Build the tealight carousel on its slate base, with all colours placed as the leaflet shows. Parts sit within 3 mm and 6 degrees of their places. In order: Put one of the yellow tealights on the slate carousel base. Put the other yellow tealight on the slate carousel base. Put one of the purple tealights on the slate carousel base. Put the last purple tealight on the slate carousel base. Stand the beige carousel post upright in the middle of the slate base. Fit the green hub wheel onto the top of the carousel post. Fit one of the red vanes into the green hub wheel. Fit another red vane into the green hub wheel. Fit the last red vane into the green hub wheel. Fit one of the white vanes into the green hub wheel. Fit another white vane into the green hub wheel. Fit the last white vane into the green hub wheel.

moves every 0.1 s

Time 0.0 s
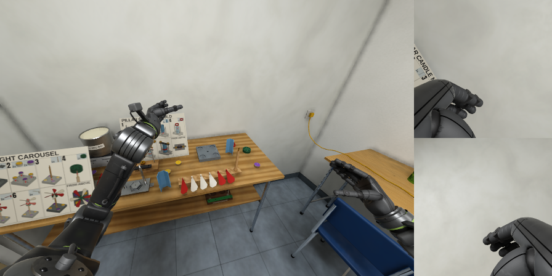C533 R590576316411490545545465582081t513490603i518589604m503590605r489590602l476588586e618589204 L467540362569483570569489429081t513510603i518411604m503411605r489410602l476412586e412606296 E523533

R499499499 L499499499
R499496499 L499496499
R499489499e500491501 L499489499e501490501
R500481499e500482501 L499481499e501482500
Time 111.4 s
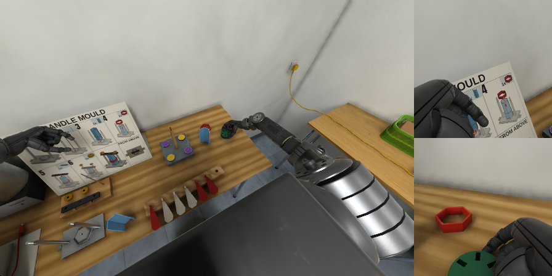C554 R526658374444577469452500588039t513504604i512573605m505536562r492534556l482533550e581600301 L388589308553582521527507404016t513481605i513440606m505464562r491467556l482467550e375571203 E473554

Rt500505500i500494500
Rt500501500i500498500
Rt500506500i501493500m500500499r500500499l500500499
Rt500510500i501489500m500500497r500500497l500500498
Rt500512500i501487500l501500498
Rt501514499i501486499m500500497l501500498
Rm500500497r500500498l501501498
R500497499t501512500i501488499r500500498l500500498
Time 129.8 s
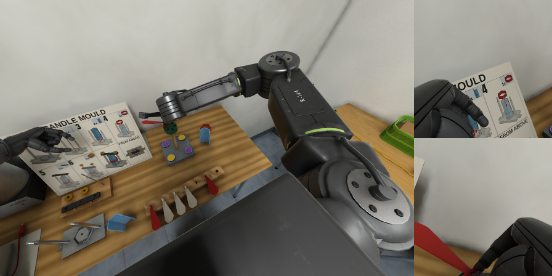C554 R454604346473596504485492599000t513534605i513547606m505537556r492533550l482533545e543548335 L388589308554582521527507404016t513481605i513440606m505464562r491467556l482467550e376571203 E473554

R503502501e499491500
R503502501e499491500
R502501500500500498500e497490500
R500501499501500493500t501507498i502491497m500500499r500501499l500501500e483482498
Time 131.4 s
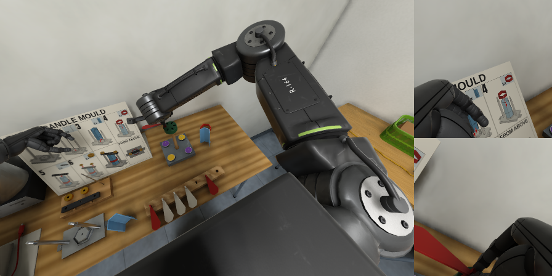C554 R453604346497600508483491598000t513533605i514546606m505537555r492534549l482534545e528533331 L388589308554582521527507404016t513481605i513440606m505464562r491467556l482467550e376571203 E473554

hold
hold
hold
R501502499500501500500e496499499
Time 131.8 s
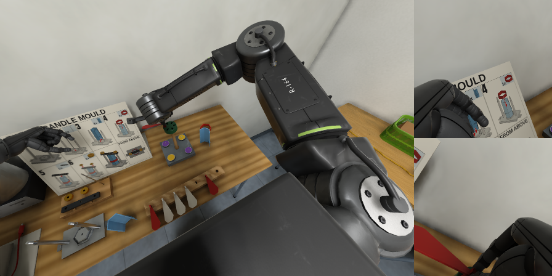C554 R453605346497600508483491598000t513533605i514546606m505537555r492534549l482534545e528534331 L388589308554582521527507404016t513481605i513440606m505464562r491467556l482467550e376571203 E473554

R502504499500502500500e493497498
R502506499500503500500e491495497
R501506499t501506498i500494498r500501500e491495497
Rt500502499i500498499
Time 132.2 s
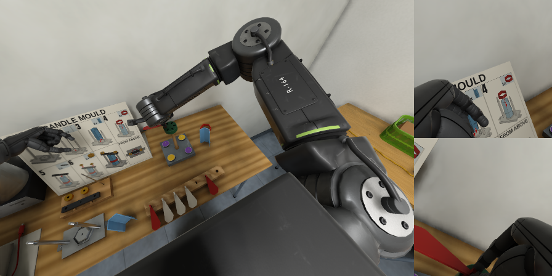C554 R453607346497600508486491599000t513533605i514547606m505537555r492535549l482534545e526532331 L388589308553582521527507404016t513481605i513440606m505464562r491467556l482467550e376571203 E473554

Rt500499500i500501500r500499500
Rt500499500r500499500
Rt500498500i500502500
Rt500497500i500502500
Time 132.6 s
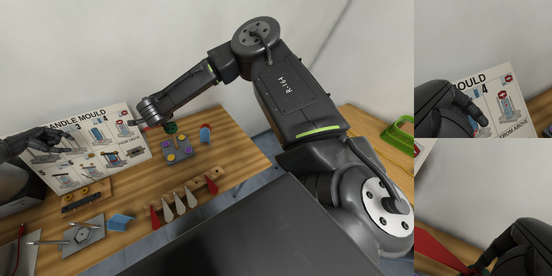C554 R453607346497600508486491599000t513531605i514548606m505537555r492534549l482534545e525532331 L388589308553582521527507404016t513481605i513440606m505464562r491467556l482467550e376571203 E473554

Rt500494500i499505500m500500501r500500501l500500501
Rt500496500i499504500m500500504r500500503l500500502
Ri499502500r500500503l500500503
Rm500500503r500500503
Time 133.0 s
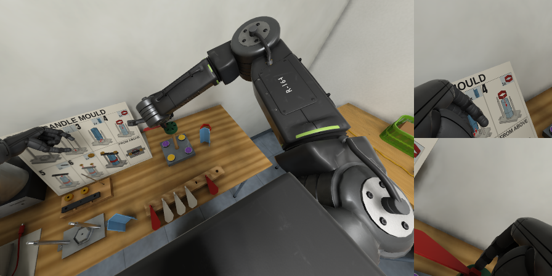C554 R452607346497600508486491599005t513527605i513552606m505537558r492534553l482534548e525532330 L388589308554582521527507404016t513481605i513440606m505464562r491467556l482467550e376571203 E473554

Rm500501503r500500503
Rm500500502r500500502l500500501
Rm500500502r500500502l500500501
hold
Rm500500501l501499502
Rm500500501
Rm500500501
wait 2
R503499499
hold
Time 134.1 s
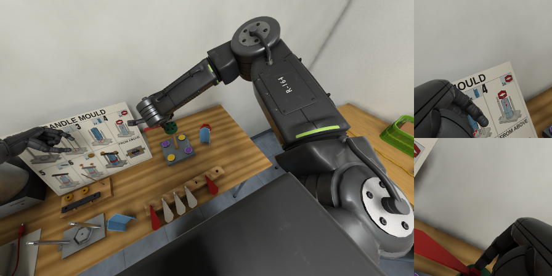C554 R453607346497600508486491599005t513527605i513552606m506537562r492534555l483533550e525532331 L388589308554582521527507404016t513481605i513440606m505464562r491467556l482467550e376571203 E473554

hold
hold
R501500500
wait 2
R502495499e498495498
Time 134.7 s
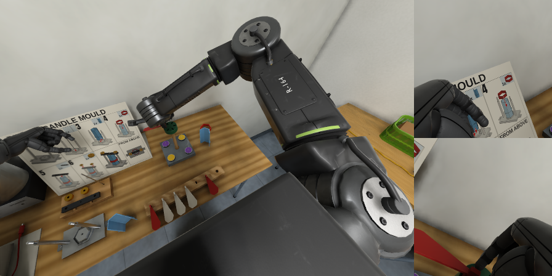C554 R453607346497600508486491599005t513527605i513552606m506537562r492534555l483533550e525532331 L388589308554582521527507404016t513481605i513440606m505464562r491467556l482467550e376571203 E473554

R503490498t500499500i500501500e500489497
R510487492501497499500t500498500i500502500e506485497
R517487485501492499500e516485499
R523494480502485498500
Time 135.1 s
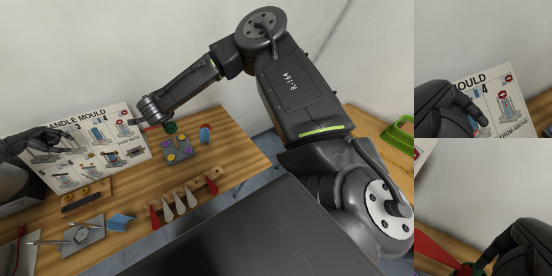C554 R455604344497600509483491598007t512525605i513553606m506537562r492534555l483533550e527527330 L388589308554582521527507404016t513481605i513440606m505464562r491467556l482467550e376571203 E473554

R525501478502480498500
R525508479502477497500
R523511479502475497500
R523512480502474497500e527501502
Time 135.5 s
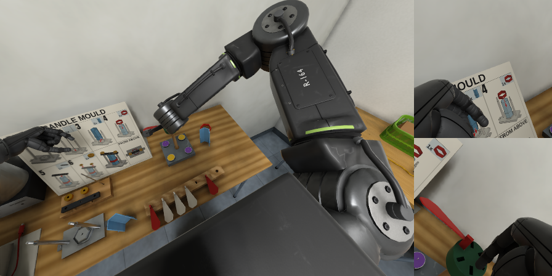C554 R462605338498599511460489591008t512525605i513554606m506537562r492534555l483533550e536526331 L388589308554582521527507404016t513481605i513440606m505464562r491467556l482467550e376571203 E473554

R522512480502474497500e530508503
R523512480502475497500e537519505
R522513480502475497500e543528506
R523513480502475498500e544533503
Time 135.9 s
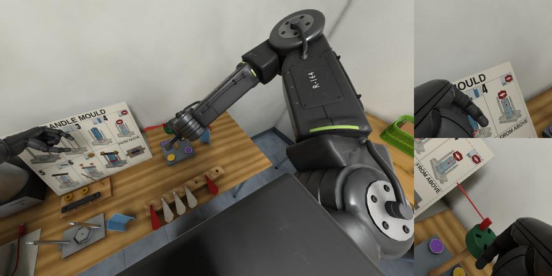C554 R469609331498599513435488575008t512525605i513554606m506537562r492534555l483533550e547531332 L388589308554582521527507404016t513481605i513440606m505464562r491467556l482467550e376571203 E473554

R522514481502474498500e545533500
R522514481502474498500e544528497
R522514481502474497500e541525494
R522514481502475497500e537521492
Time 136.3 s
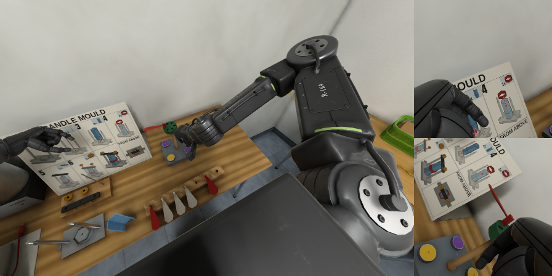C554 R476614325496599515416489552008t512525605i513554606m506537562r492534555l483533550e561541332 L388589308554582521527507404016t513481605i513440606m505464562r491467556l482467550e375571203 E473554

R521515480502475497500e536520491
R521515481502475498500e535519489
R521516481502475498500e533520488
R521516482502475498500e529516487
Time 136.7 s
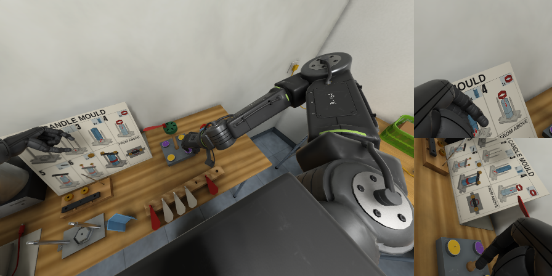C554 R482619319495599516404491526008t512525605i513554606m506537562r492534555l483533550e573548328 L388589308554582521527507404016t513481605i513440606m505464562r491467556l482467550e375571203 E473554

R521517482502474497500e524512488
R520517482502474497500e523511488
R519517482502474497500e518511489
R519518483502475498500e516509490
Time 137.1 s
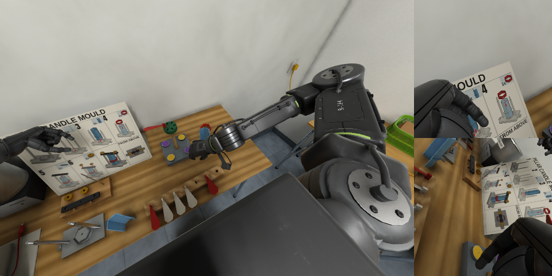C554 R489625313493598517400494497008t512525605i513554606m506537562r492534555l483533550e581552324 L388589308553582521527507404016t513481605i513440606m505464562r491467556l482467550e375571203 E473554

R519520484503475498500e512505493
R518521485503475498500e506503496
R516523486503475497500e500505499
R515527487502476497500e498507501
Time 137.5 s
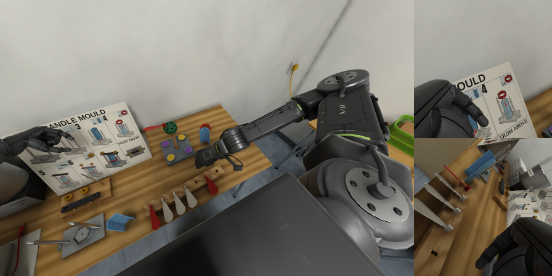C554 R494632309491598518405497469008t512525605i513554606m506537562r492534555l483533550e584553322 L388589308553582521527507404016t513481605i513440606m505464562r491467556l482467550e375571203 E473554

R513531488502479497500e494511503
R510528491501485498500e494511503
R506521494e495511502
R502512498500496500500e497508501
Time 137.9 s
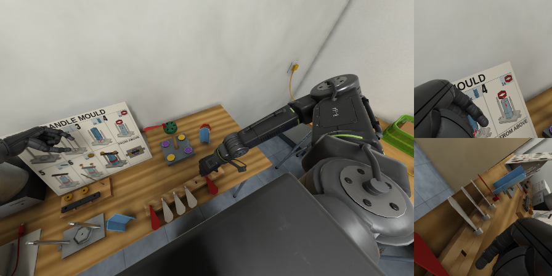C554 R498640306490598518412500452008t512525605i513554606m506537562r492534555l483533550e583557323 L388589308553582521527507404016t513481605i513440606m505464562r491467556l482467550e375571203 E473554

Re498504501
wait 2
R501499499
hold
R500502499
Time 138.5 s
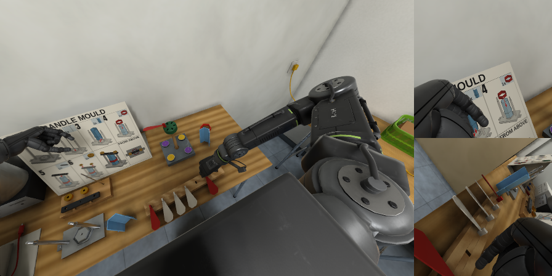C554 R498642306489598517413500450008t512525605i513554606m506537562r492534555l483533550e582558323 L388589308553582521527507404016t513481605i513440606m505464562r491467556l482467550e375571203 E473554

R499509501e498509500
R498516502500501499500
R498523503
R498524503t500507500i500493500
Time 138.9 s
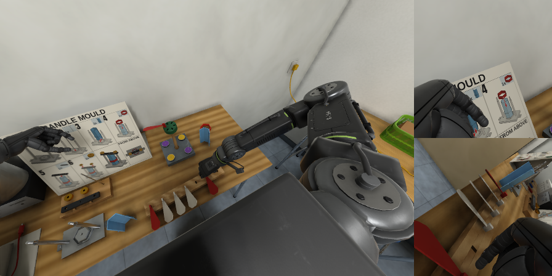C554 R497647307491598517413500451008t512525605i513554606m506537562r492534555l483533550e581561323 L388589308553582521527507404016t513481605i513440606m505464562r491467556l482467550e375571203 E473554

R499520503
R499512501t500507500i501493500
Rt500506499i501493499
Rt500506499i500497499
